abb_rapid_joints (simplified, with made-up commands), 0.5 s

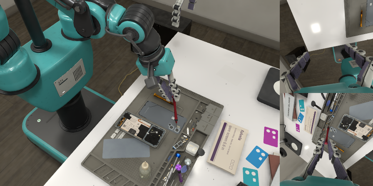R joints -13 17 117 4 67 -91, 606 -25 159, 37 16 -92, -90 -20 -39, 13. L joints 14 8 107 0 90 -14, 482 289 201, 0 0 -100, 0 -100 0, 116. Torso joints 12. Camera 761 -432 704, -34 52 -78, 84 54 -1
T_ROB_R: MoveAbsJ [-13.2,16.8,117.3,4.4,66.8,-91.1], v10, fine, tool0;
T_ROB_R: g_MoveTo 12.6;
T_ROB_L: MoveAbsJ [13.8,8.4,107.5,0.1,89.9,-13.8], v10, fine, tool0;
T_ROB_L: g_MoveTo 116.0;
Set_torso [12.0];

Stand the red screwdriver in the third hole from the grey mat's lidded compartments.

T_ROB_R: MoveAbsJ [6.1,28.4,114.6,33.0,72.6,-67.9], v300, fine, tool0;
T_ROB_R: g_MoveTo 0.0;
T_ROB_L: MoveAbsJ [13.7,8.4,107.4,0.0,90.0,-13.8], v10, fine, tool0;
